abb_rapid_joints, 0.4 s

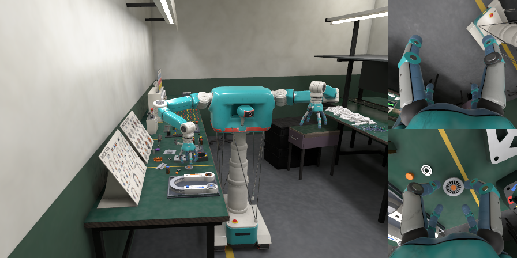R joints 48 80 -60 114 -99 76 121, 389 -388 851, 0 -1 -100, -25 97 0, 62, tips 0 -38 123, 37 0 123, 0 38 123, -37 0 123. L joints 65 81 -39 114 -78 107 -40, 394 360 1071, 0 0 -100, 0 -100 0, 126, tips 0 73 123, 73 0 123, 0 -73 123, -73 0 123. Torso joints 436. Base. Camera 1872 -388 1516, -96 2 -30, 3 100 -2
T_ROB_R: MoveAbsJ [47.6,80.0,-59.7,114.1,-99.1,76.5,120.6], vmax, fine, tool0;
T_ROB_R: g_MoveTo 61.6;
T_ROB_R: Set_thumb [0.0,-37.5,123.2];
T_ROB_R: Set_index [36.8,0.0,123.5];
T_ROB_R: Set_middle [0.0,37.5,123.1];
T_ROB_R: Set_ring [-37.3,0.0,123.4];
T_ROB_L: MoveAbsJ [64.9,80.7,-38.8,113.5,-77.7,106.6,-39.8], vmax, fine, tool0;
T_ROB_L: g_MoveTo 126.1;
T_ROB_L: Set_thumb [0.0,72.7,123.1];
T_ROB_L: Set_index [72.8,0.0,123.1];
T_ROB_L: Set_middle [0.0,-72.8,123.1];
T_ROB_L: Set_ring [-72.8,0.0,123.1];
Set_torso [436.0];
Set_base [0.0,0.0,0.0];

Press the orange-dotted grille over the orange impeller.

T_ROB_R: MoveAbsJ [47.0,79.9,-59.8,113.7,-99.1,75.7,120.2], vmax, fine, tool0;
T_ROB_R: g_MoveTo 62.0;
T_ROB_R: Set_thumb [0.0,-37.9,123.4];
T_ROB_R: Set_index [36.6,0.0,123.5];
T_ROB_R: Set_middle [0.0,37.2,123.6];
T_ROB_R: Set_ring [-37.2,0.0,123.9];
